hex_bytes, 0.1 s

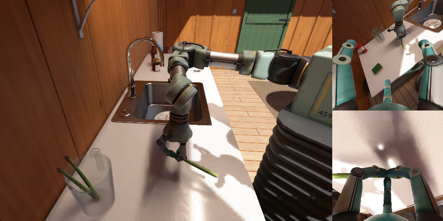R 34 479 469, -4 100 -6, -40 4 92, 6, tips 0 -9 133, 6 3 133, -16 9 133. L 314 178 228, -80 47 38, 37 -11 92, 142, tips 0 82 147, 71 -41 147, -71 -41 147. Camera 540, 0 52 85, 100 0 0

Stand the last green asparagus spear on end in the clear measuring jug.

84B80876279384F7E8FFF800800800800800800800800800800800800800800800000800800800800800800800800800
